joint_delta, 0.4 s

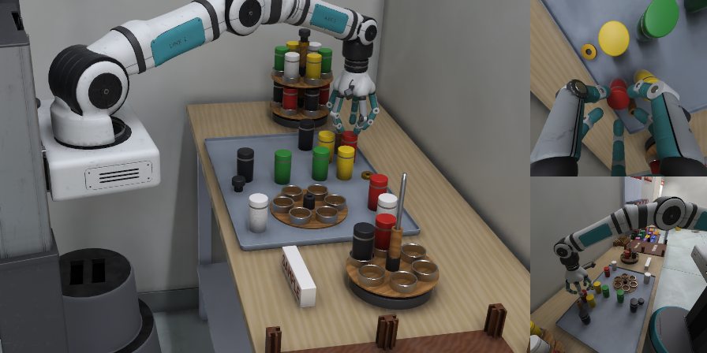R joints -19 69 42 0 69 -71, 757 240 112, 0 0 -100, 0 100 0, 51, tips 0 -33 146, 32 -10 146, 20 27 146, -20 27 146, -32 -11 147. Torso joints 719. Base. Camera -131 -1327 873, 34 82 -46, 93 -37 3

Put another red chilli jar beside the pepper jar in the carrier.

R499505491501502501499t500501500i499500500m500500501r500500501l500500500 B500500500
